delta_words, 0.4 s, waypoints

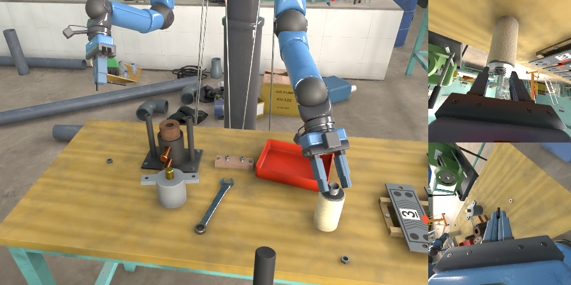R -343 437 940, 5 74 -67, -68 52 52, 5. L 264 536 582, 17 67 -72, 97 0 23, 45. Base. Camera 662, -1 58 81, 100 2 0

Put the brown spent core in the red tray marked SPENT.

R right 0 close 5 L left 12 up 28 away 26 tipaway 0 B500500500
